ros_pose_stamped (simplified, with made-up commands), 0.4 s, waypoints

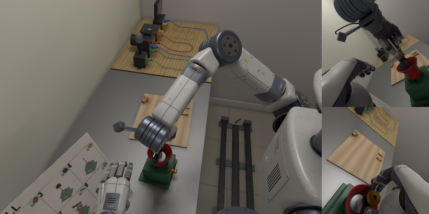R 489 -24 189, 0 0 -100, -2 -100 0, 38, tips 15 20 124, 24 73 125, 6 74 125, -10 40 64, -22 39 57. L 540 150 202, 10 -57 -82, -15 81 -57, 96, tips 15 12 123, 21 -106 124, 4 -106 125, -13 -107 122, -28 -104 102. Base. Camera 375 408 835, 17 -67 -72, -97 -24 0
right_pose: {position: {x: 0.4888, y: -0.0239, z: 0.1889}, orientation: {x: 1.000, y: -0.010, z: -0.001, w: 0.001}}
right_gripper: {position: 0.0380}
right_thumb: {thumb_x: 0.0150, thumb_y: 0.0202, thumb_z: 0.1238}
right_index: {index_x: 0.0236, index_y: 0.0728, index_z: 0.1251}
right_middle: {middle_x: 0.0058, middle_y: 0.0737, middle_z: 0.1251}
right_ring: {ring_x: -0.0101, ring_y: 0.0403, ring_z: 0.0641}
right_little: {little_x: -0.0216, little_y: 0.0390, little_z: 0.0568}
left_pose: {position: {x: 0.5399, y: 0.1495, z: 0.2025}, orientation: {x: -0.086, y: 0.950, z: -0.300, w: 0.027}}
left_gripper: {position: 0.0960}
left_thumb: {thumb_x: 0.0151, thumb_y: 0.0120, thumb_z: 0.1231}
left_index: {index_x: 0.0211, index_y: -0.1057, index_z: 0.1242}
left_middle: {middle_x: 0.0040, middle_y: -0.1062, middle_z: 0.1253}
left_ring: {ring_x: -0.0125, ring_y: -0.1069, ring_z: 0.1215}
left_little: {little_x: -0.0281, little_y: -0.1044, little_z: 0.1022}
base: {forward: 0.0000, left: 0.0000, turn_left: 0.000}

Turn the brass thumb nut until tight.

right_pose: {position: {x: 0.4873, y: -0.0242, z: 0.1898}, orientation: {x: 0.918, y: 0.397, z: -0.001, w: 0.001}}
right_gripper: {position: 0.0381}
right_thumb: {thumb_x: 0.0152, thumb_y: 0.0203, thumb_z: 0.1238}
right_index: {index_x: 0.0236, index_y: 0.0734, index_z: 0.1251}
right_middle: {middle_x: 0.0058, middle_y: 0.0738, middle_z: 0.1246}
right_ring: {ring_x: -0.0100, ring_y: 0.0401, ring_z: 0.0657}
right_little: {little_x: -0.0210, little_y: 0.0390, little_z: 0.0595}
left_pose: {position: {x: 0.5383, y: 0.1495, z: 0.2042}, orientation: {x: -0.085, y: 0.950, z: -0.300, w: 0.027}}
base: {forward: 0.0000, left: -0.0006, turn_left: 0.000}
